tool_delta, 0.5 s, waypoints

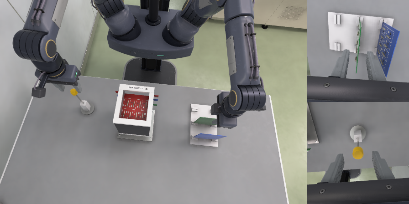R -264 592 296, 0 100 0, -100 0 9, 50. L 264 655 219, 0 100 9, -9 9 -99, 30. Base. Camera 1665, 4 92 39, 100 -4 0

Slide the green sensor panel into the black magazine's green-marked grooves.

R500500500 L498501511500501500494
